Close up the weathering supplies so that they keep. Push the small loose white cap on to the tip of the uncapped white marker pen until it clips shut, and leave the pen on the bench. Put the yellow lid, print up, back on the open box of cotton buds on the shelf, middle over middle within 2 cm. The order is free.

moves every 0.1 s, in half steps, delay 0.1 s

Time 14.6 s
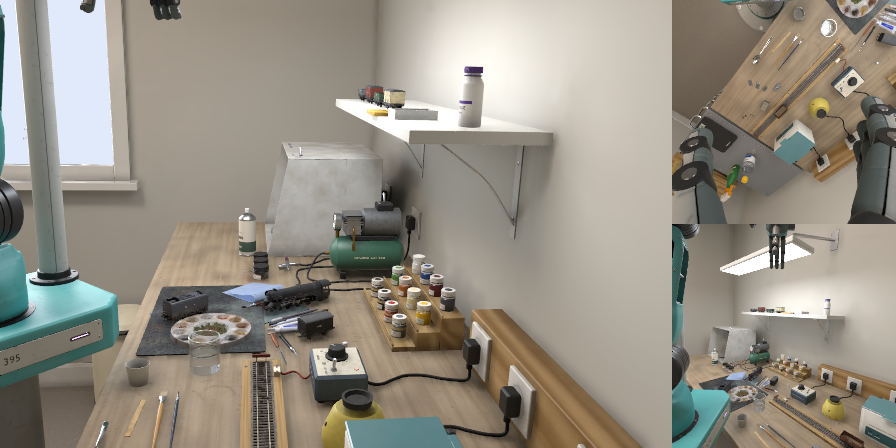C514 R429487477499600500561500579106t500436622i519562623m500562623r481562623

hold
R509512502500508497500t500503500i500496500m500496500r500496500
R523530504501520493500t500505500i500495500m500495500r500495500
R537550506501530490500
R547566506500540487500t500504501i500499500m500499500r500499500
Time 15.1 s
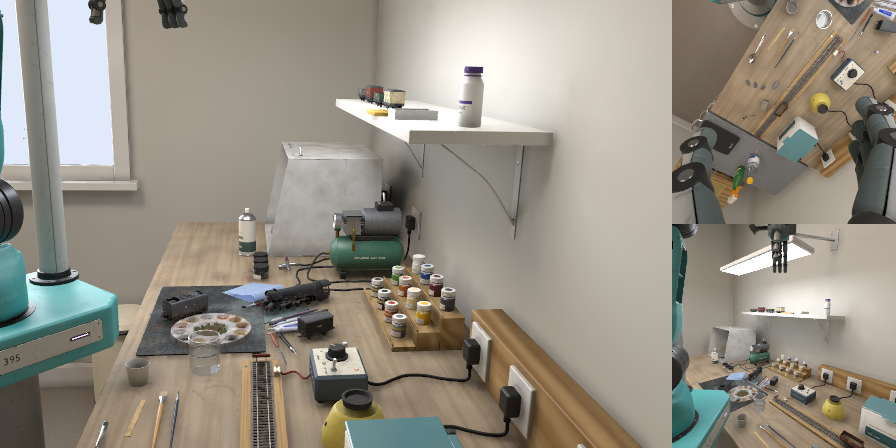C514 R433493478504600500571497570102t500441622i519557624m500557624r481557624

R556576509500550482500t500516503i500493502m500493502r500493502
R562584511500556479500t500501500i500499500m500499500r500499500
R563586512500560476500t500508502i500495501m500495501r500495501
R560584510498560475500t500494498i500503499m500503499r500503499
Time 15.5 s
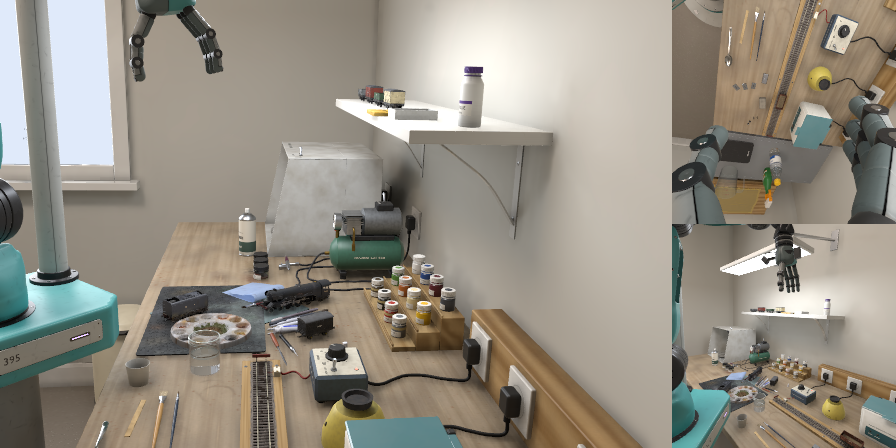C514 R447511480518598495592485536092t500447624i519554624m500554624r481554624

R557576510498560472500
R558570513499560470500
R559558517500558469500
R564548521500556466500
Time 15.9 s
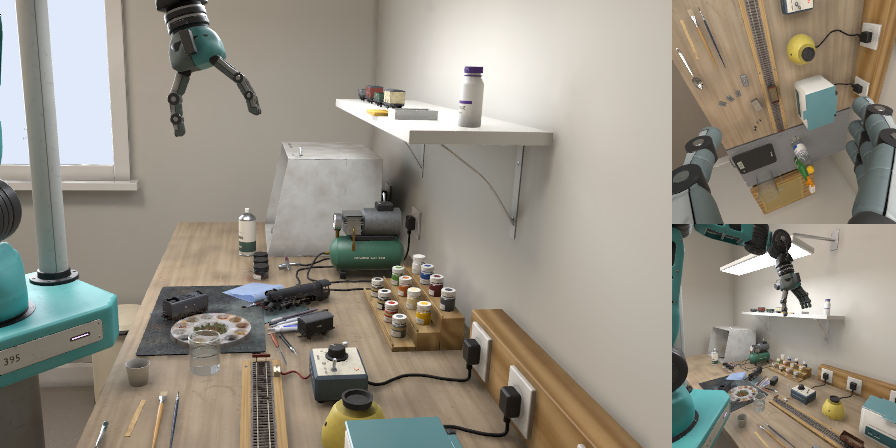C514 R460526483533593483593465493099t500443622i519557624m500557624r481557624

R569534527504552461500
R574520540508548457500
R581508553511546454500
R586498569514542454500
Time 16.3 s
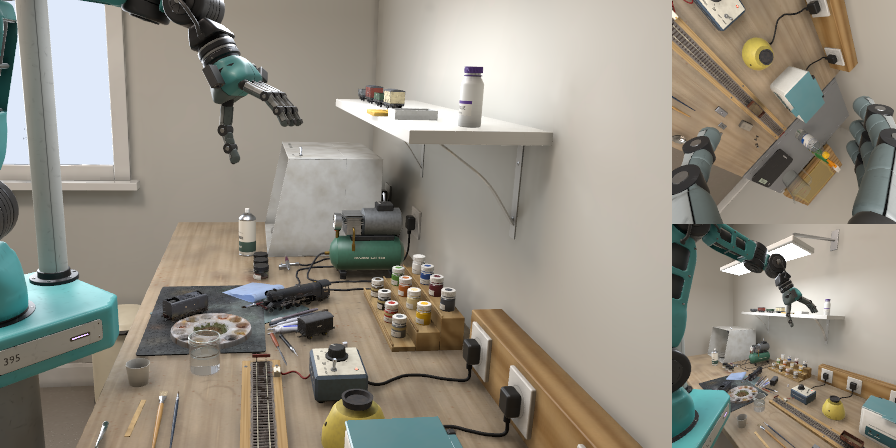C514 R476531491552580471569441459100t500442622i519557624m500557624r481557624

R584486583519536453500
R578480591522530456500
R573476599525526458500
R566476604528522464500
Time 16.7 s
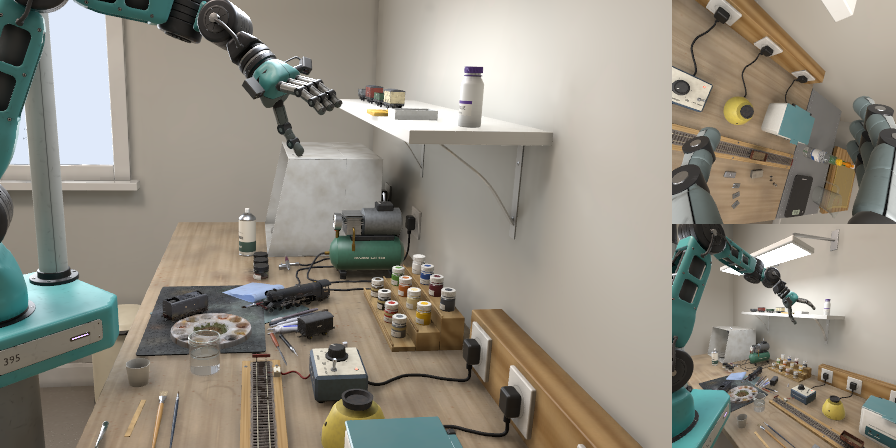C514 R494527510568566468534432435100t500442622i519557624m500557624r481557624

R559476609530518465500
R551476610530514468500
R541476615532512472500
R534478617532512475500
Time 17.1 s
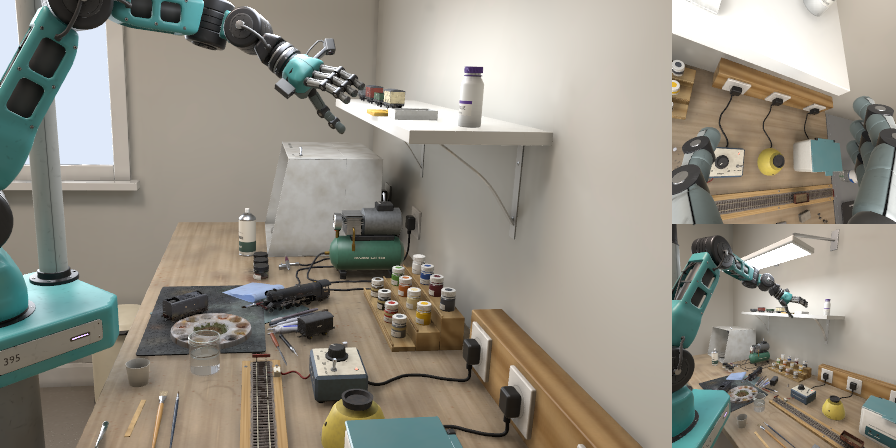C514 R506522535579555473510445417100t500442622i519557624m500557624r481557624

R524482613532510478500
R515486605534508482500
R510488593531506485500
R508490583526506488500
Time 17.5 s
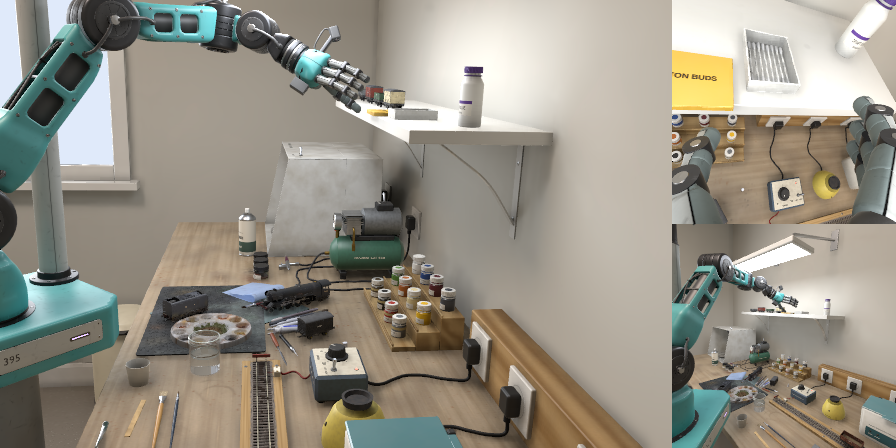C514 R510518559584550480498466406100t500442622i519557624m500557624r481557624

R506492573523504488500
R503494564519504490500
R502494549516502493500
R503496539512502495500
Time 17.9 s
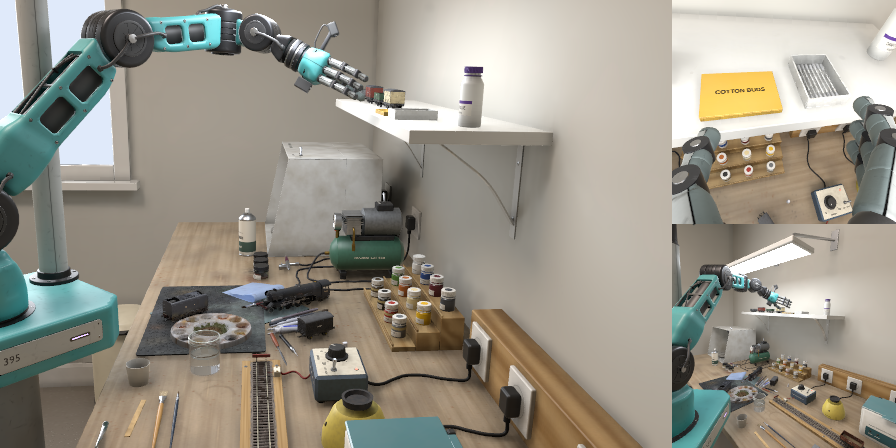C514 R511517573587547485493481402100t500442622i519557624m500557624r481557624

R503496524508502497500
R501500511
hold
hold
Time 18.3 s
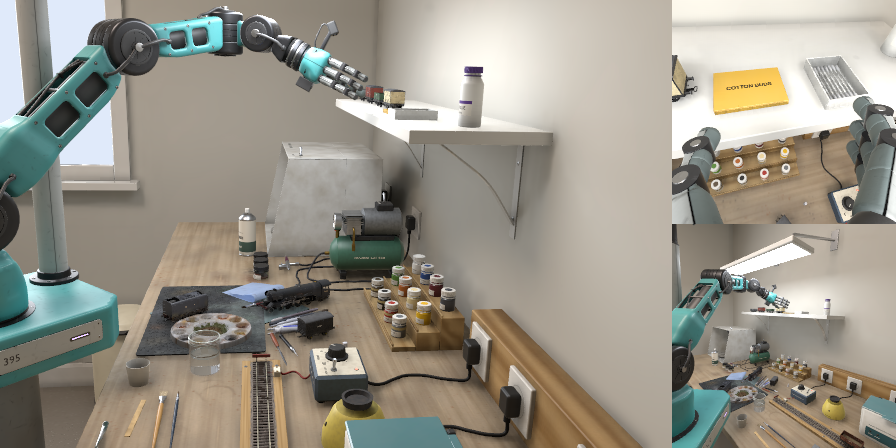C514 R511516576588546486491485401100t500442622i519557624m500557624r481557624

R504502501498498499500
R523508510500492497500t500503500i500497500m500497500r500497500
R544512517498484496500t500505501i500498500m500498500r500498500
R557516523498478493500t500516503i500493502m500493502r500493502
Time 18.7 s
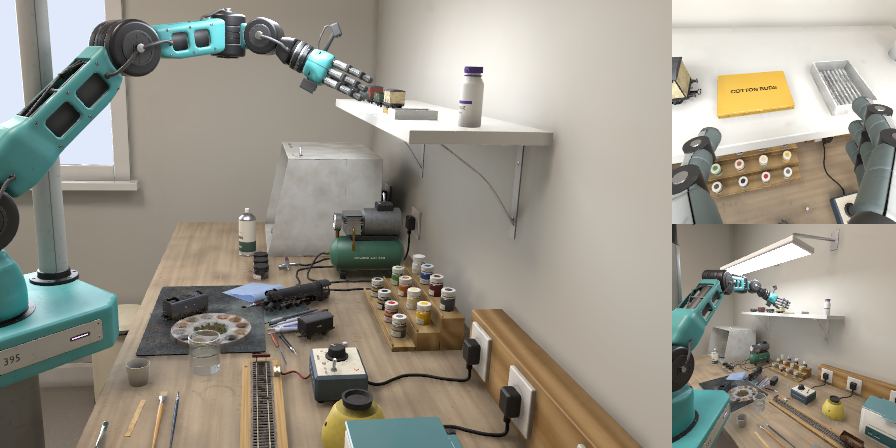C514 R516518578589544491497484401096t500444622i519555624m500555624r481555624

R559518524500478494500t500500499i500499500m500499500r500499500
R554520520500480494500t500507501i500496501m500496501r500496501
R542520515498486496500t500494498i500502499m500502499r500502499
R530518508500492497500t500501500i500500499m500500499r500500499
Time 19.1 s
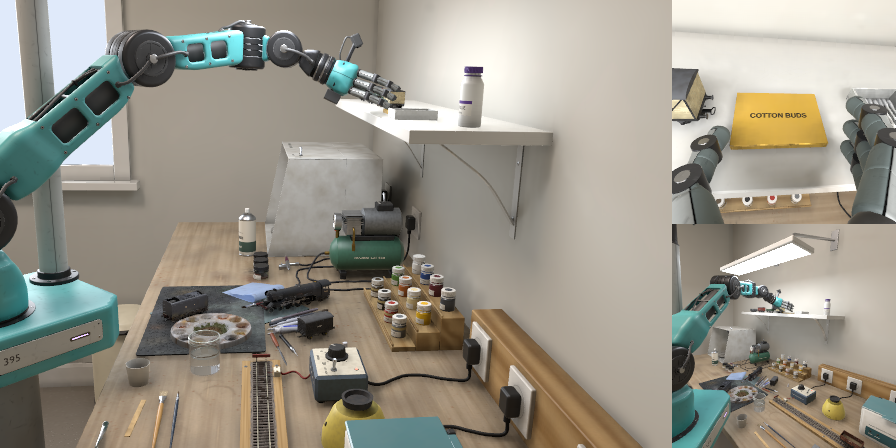C514 R527522583591541503510483402087t500450623i519552624m500552624r481552624

R520516504t500495499i500502499m500502499r500502499
R511508499t500496499
hold
Rt500497499
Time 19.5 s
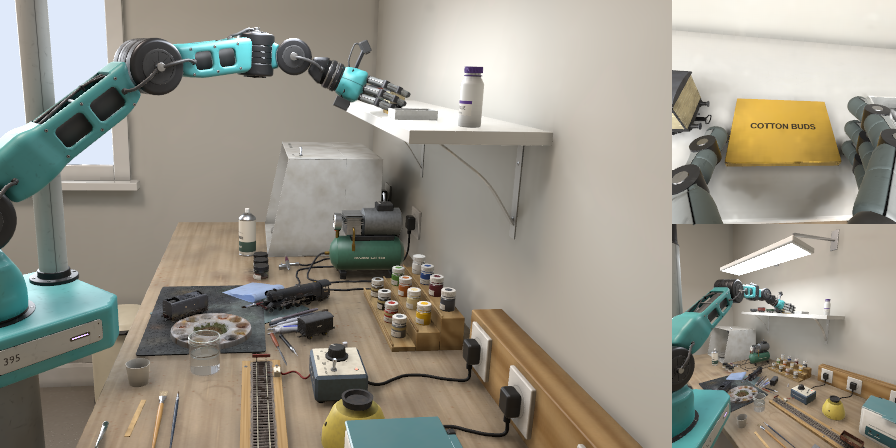C514 R530524583592540504512484402092t500447622i519553623m500553623r481553623

Rt500497499
Rt500500499i500499500m500499500r500499500
Rt500504500i500496500m500496500r500496500
Rt500504500i500492500m500492500r500492500
Ri500496500m500496500r500496500
Rt500503500i500496500m500496500r500496500
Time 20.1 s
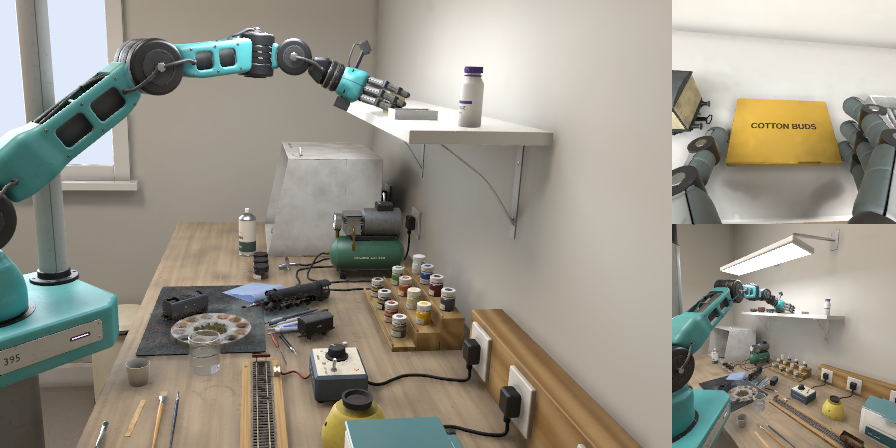C514 R530524583592540504512484402084t500449622i519548623m500548623r481548623

Ri500496500m500496500r500496500
Rt500503500
R500502500t500502500i500501500m500501500r500499500
Ri500502500m500502500
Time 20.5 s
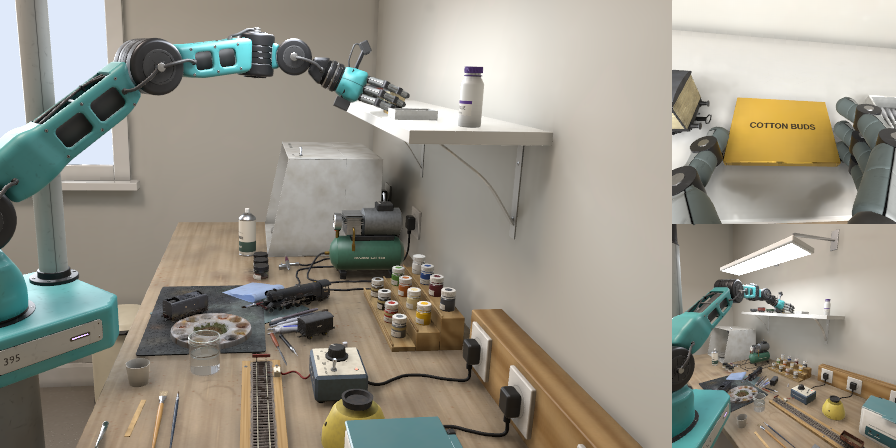C514 R530524583592540504512484402079t500451622i519545623m500545623r481548623

Rt500504500i500499500m500499500r500497500
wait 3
R497498497499496502500i500499500m500499500r500495501
R495496496499492502500
R490494494500482500500
R482496493500474500500
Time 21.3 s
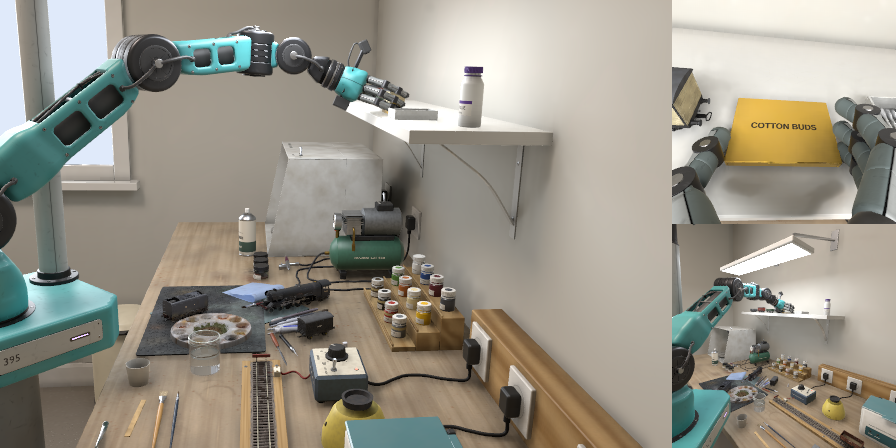C514 R529524583591541508516483403078t500451622i519544623m500544623r481548623

R479496487500468500500
R479500490500462500500
R479498487500462500500
R481500489500462500500
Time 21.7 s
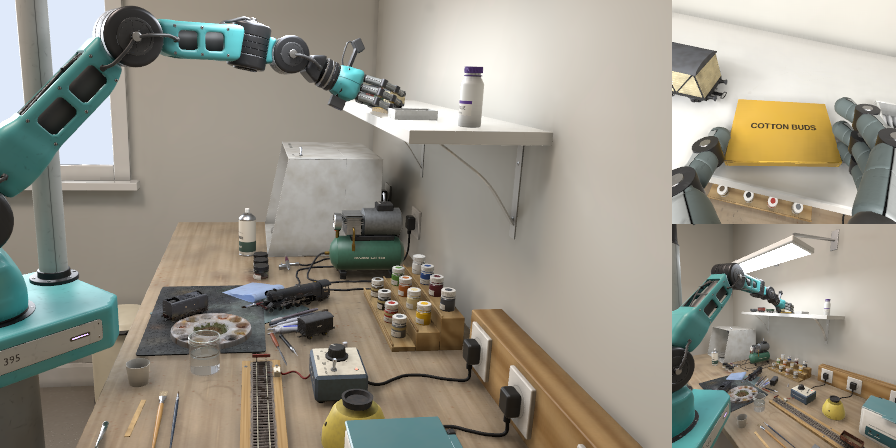C514 R525523581586541531540483410078t500451622i519544623m500544623r481548623

R487500491502462501500
R489500491502462501500
R490500494500460500500
R491500495500460500500
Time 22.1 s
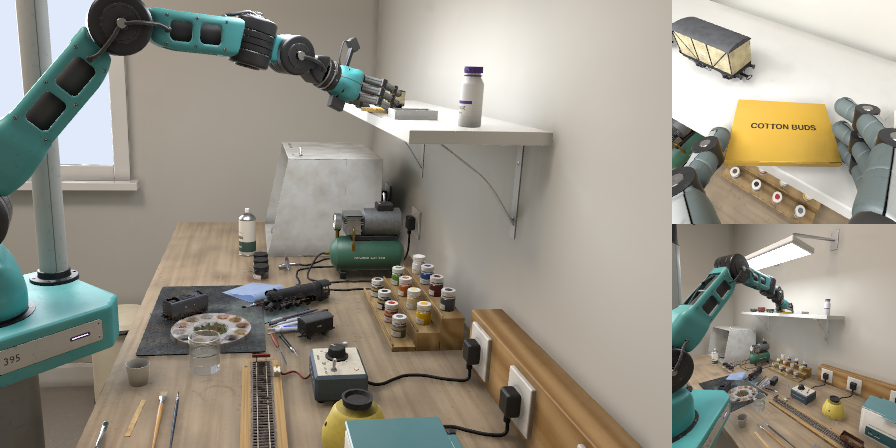C514 R521523580574541554564484425078t500451622i519544623m500544623r481548623

R495500496500462500500
R497500497500464500500
R498502499500464500500
R500502500500466500500
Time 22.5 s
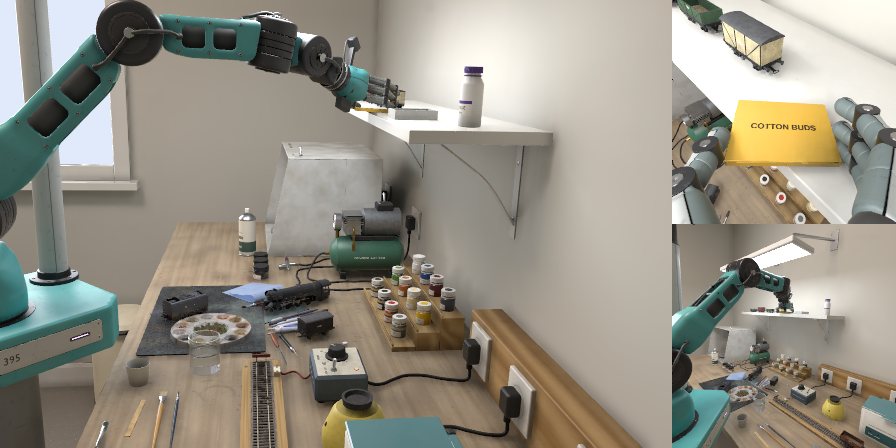C514 R520523579556541572582484445078t500451622i519544623m500544623r481548623

R501502498502472501500
R501504498502478501500
R500504500500486500500
hold
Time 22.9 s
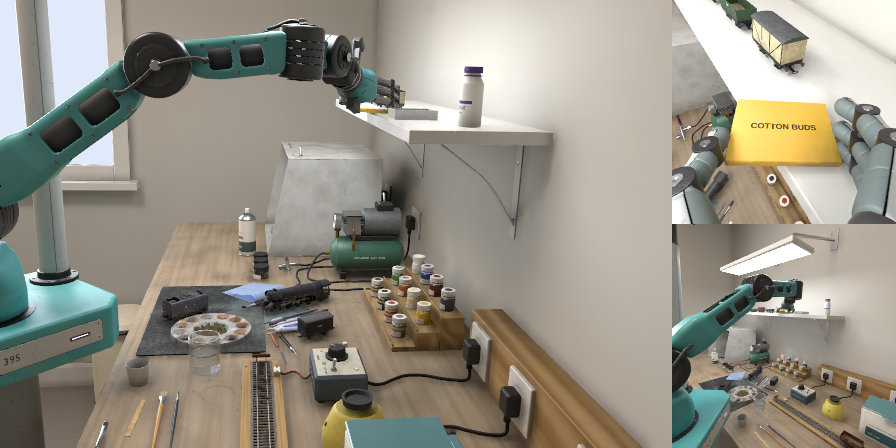C514 R520524579541541582591484462078t500451622i519544623m500544623r481548623

R500500500
hold
hold
hold
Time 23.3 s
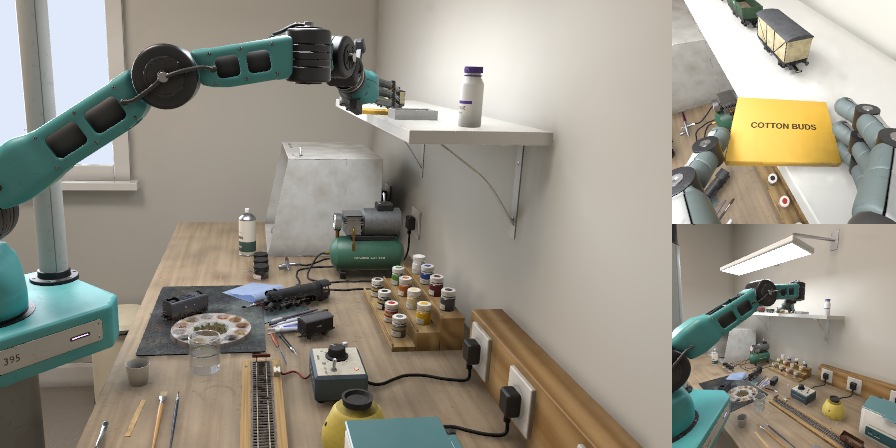C514 R520524579540540582591484463078t500451621i519544623m500544623r481548623

Rt500502500r500498500
Rt500501500r500500501
Rt500499500i500501500m500501500r500501500
hold
Rt500498500i500502500m500502500r500501500
Rt500498500i500502500m500502500
Rt500495500i500506500m500506500r500505500
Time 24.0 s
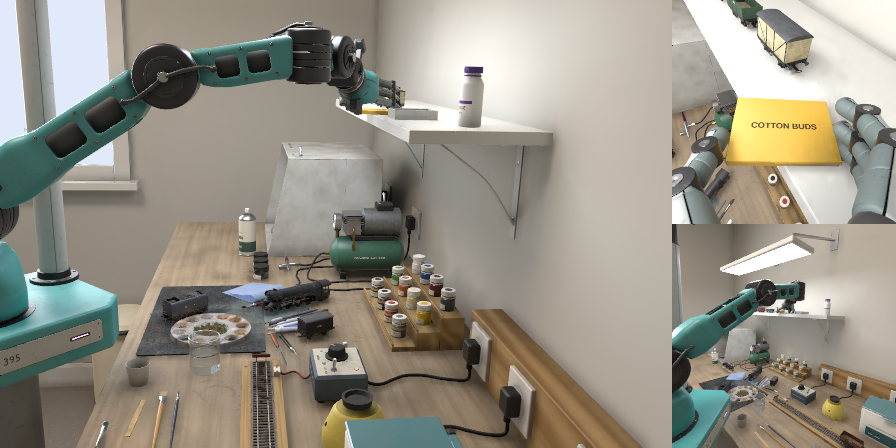C514 R520524579540540582591484463081t500449621i519545623m500545623r481550623

Rt500494500i500509500m500509500r500506500
Rt500496500r500504500
Rr500501500
hold
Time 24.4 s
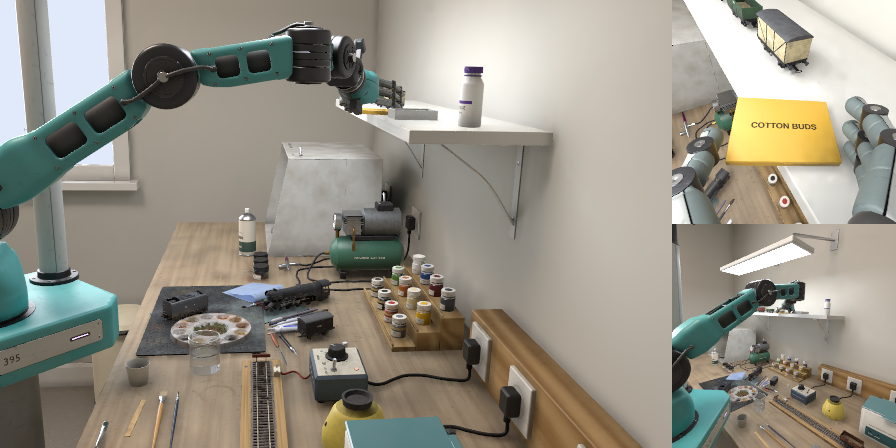C514 R520524579540540582591484463095t500444621i519554624m500554624r481555623

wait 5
R499494502500504500500
R496484502500510500500
R493478502500516500500
R495484503500522500500
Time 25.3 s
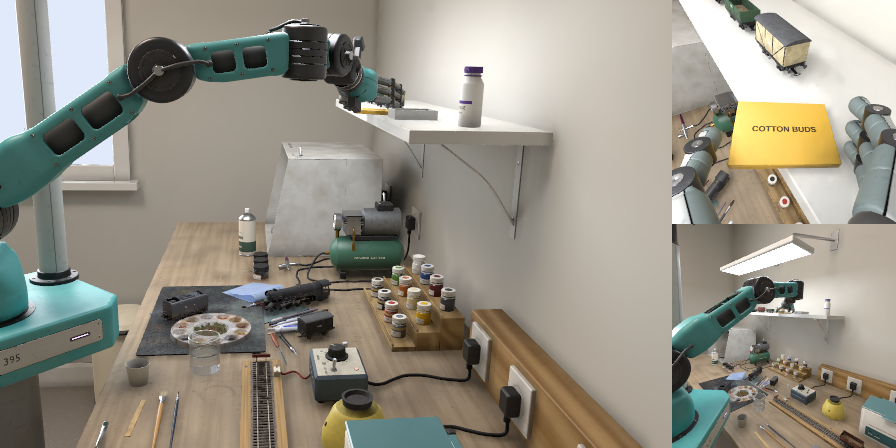C514 R520521579545540580589484458095t500444621i519554624m500554624r481555623

R493490508500528500500
R493496508498536499500
R493498508497542500500
R492498509497544500500
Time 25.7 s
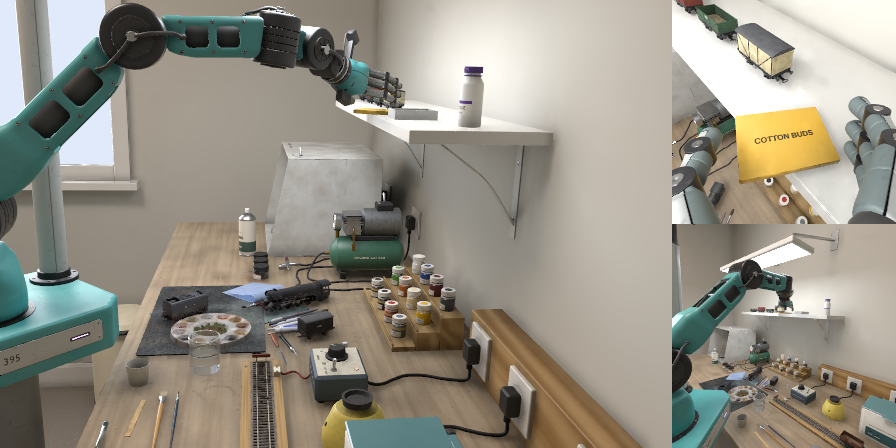C514 R518520580562541567577484439095t500444621i519554624m500554624r481555623

R491500511498546499500
R491498511498548499500
R491498511497548500500
R492498512497548500500
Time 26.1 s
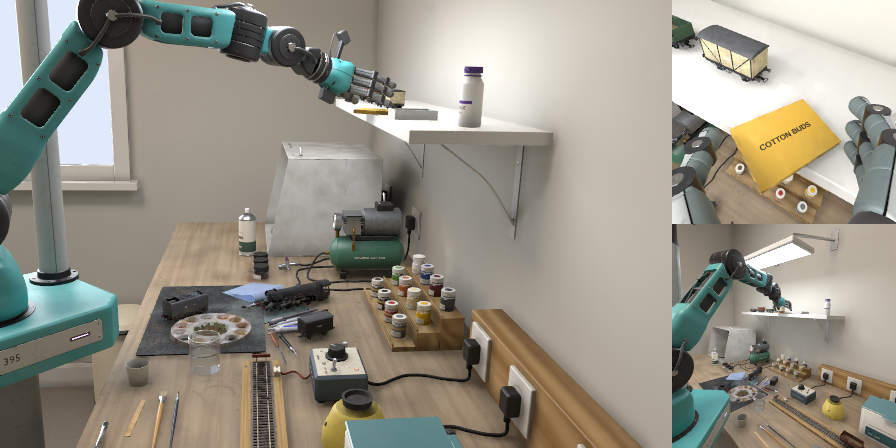C514 R517519582581541542552482416095t500444621i519554624m500554624r481555623

R494500513498546499500
R494498510498540499500
R495500509498536499500
R495500509498534499500
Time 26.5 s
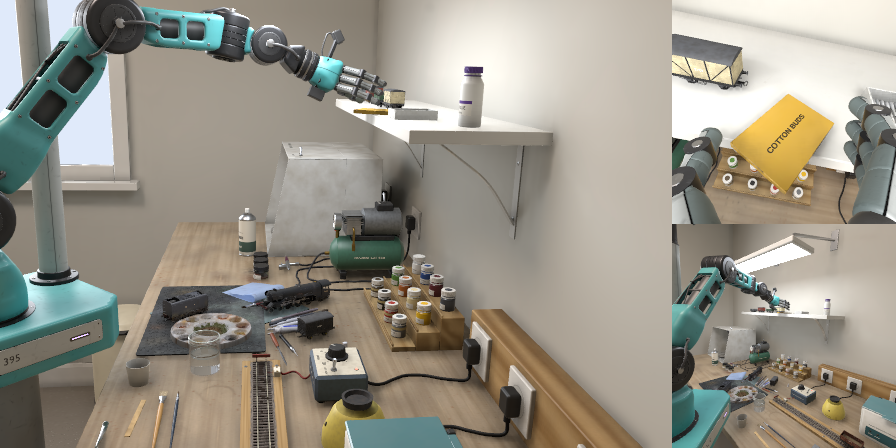C514 R516519583590541514523481405095t500444621i519554624m500554624r481555623

R496500507500528500500
R498500506500524500500
R499500504498520499500
R499500504498516499500
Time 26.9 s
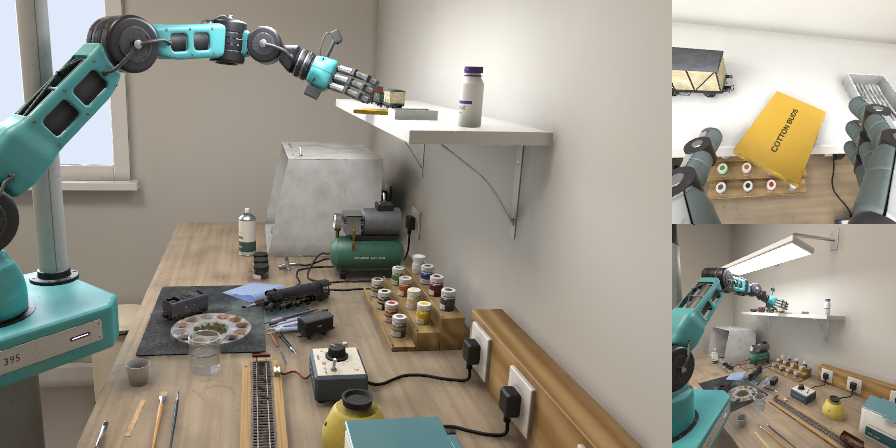C514 R515519585591541495503480402095t500444621i519554624m500554624r481555623

R499500502500512500500
hold
hold
R500500500
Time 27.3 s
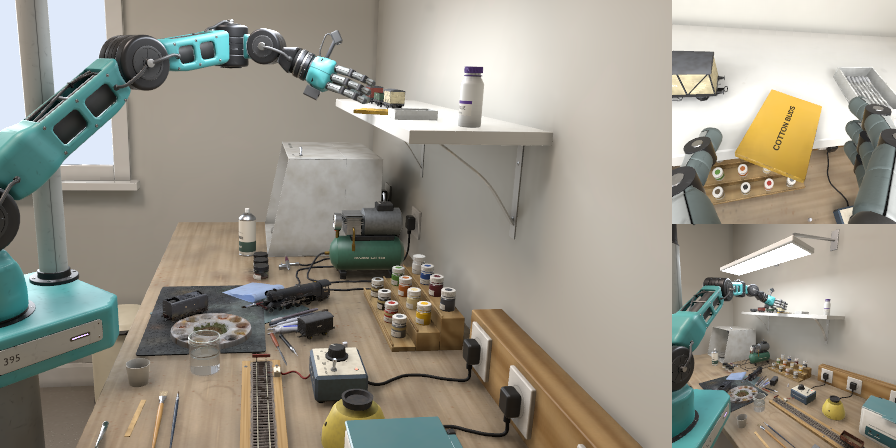C514 R515519585591541489497480402095t500444621i519554624m500554624r481555623

hold
R506504500t500506501i500498500m500498500r500497500
R518510497500498500500t500508501i500494500m500494500r500493500
R524516497t500506500i500491500m500491500r500491500
R523518498500498500500t500505500i500496500m500496500r500496500
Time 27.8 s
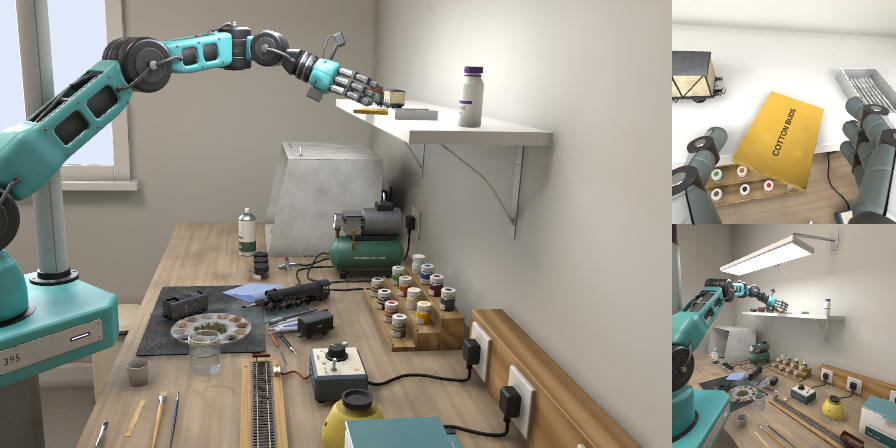C514 R518521584591541489498480402084t500450622i519549624m500549624r481549623

R518516497t500501500i500496500m500496500r500496500
R513512498t500501500i500496500m500496500r500496500
R506510500t500502500
Rt500503500
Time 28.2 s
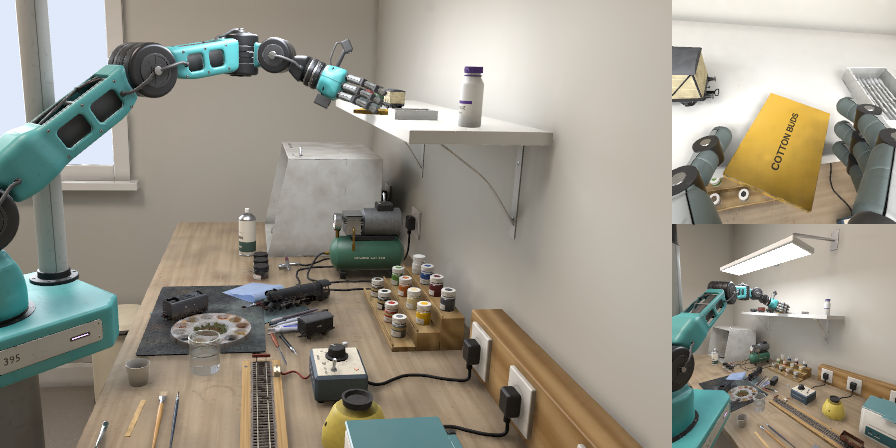C514 R520523584591540490498480402077t500452622i519544623m500544623r481544623

Ri500501500m500501500r500501500
Rt500508500i500496500m500496500r500495500
Rt500519500i500490500m500490500r500489500
Rt500513500i500493500m500493500r500492500
Rt500502500i500498500m500498500r500498500
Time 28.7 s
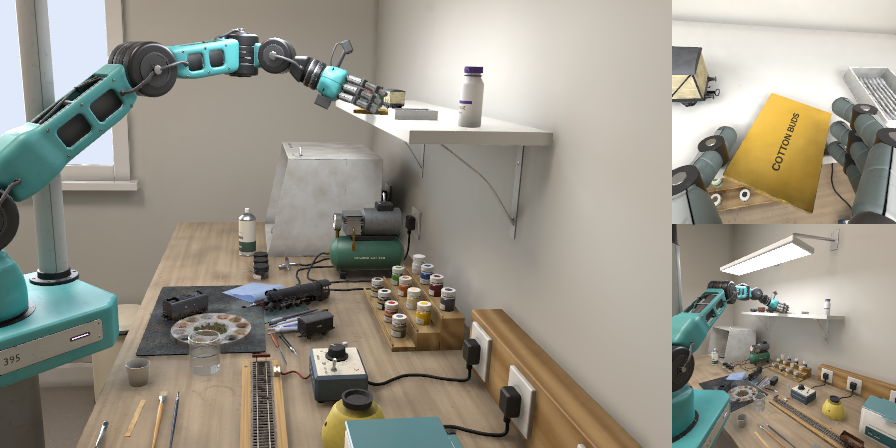C514 R521524584591541490498481402062t500462622i519538623m500538623r481539623

R502502501r500498500
Ri500500499m500500499
Rt500500499i500499500m500499500r500497500
Ri500498500m500498500
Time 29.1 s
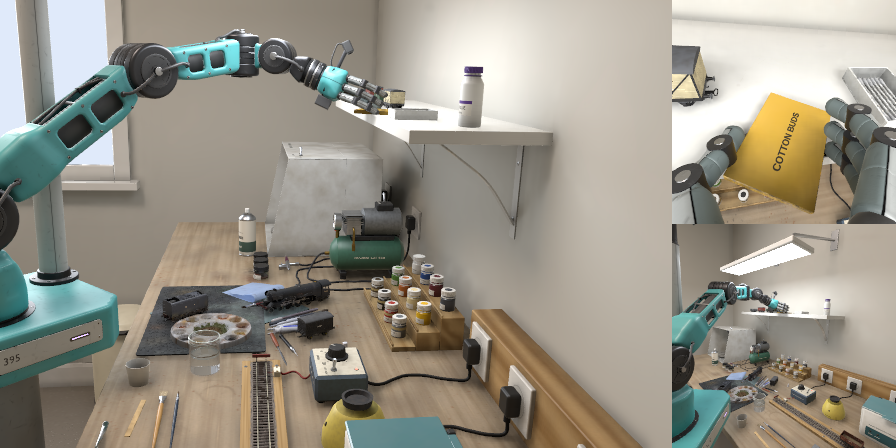C514 R521524584591541490498480402061t500461622i519537623m500537623r481538623

Rt500501500r500496500
Rt500502500i500498500m500498500
Rr500495500
hold
Rt500502500i500499500m500499500
Ri500499500m500499500
R500500500
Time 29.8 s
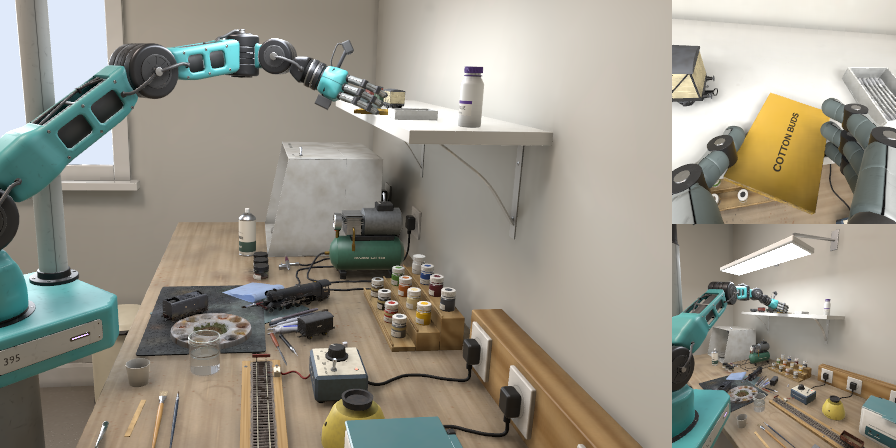C514 R521524584591541490498480402057t500462622i519534623m500534623r481538623

Ri500499500m500499500r500494500
Rt500502500
R499496502i500499500m500499500
R499492502
R502484494500498500500t500503500i500499500m500499500
R504476483500494500500
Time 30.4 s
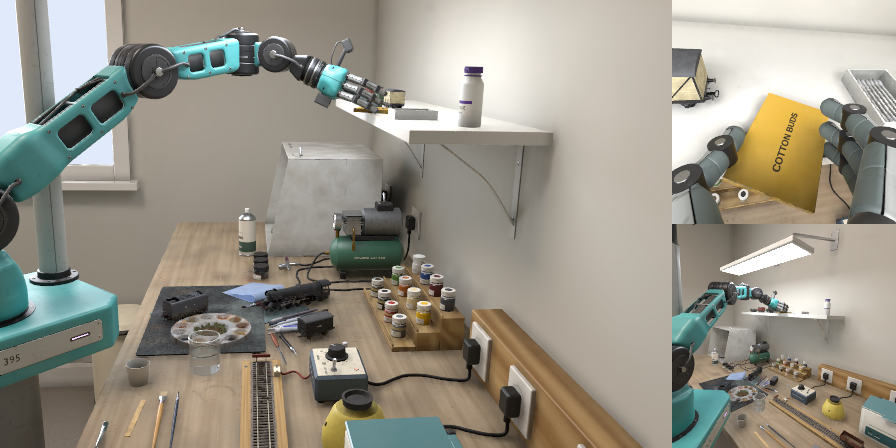C514 R521522584591541490499480402057t500462622i519533623m500533623r481537623

R507468464500490500500
R510466445500486500500
R509476431500482500500
R505488420500480500500
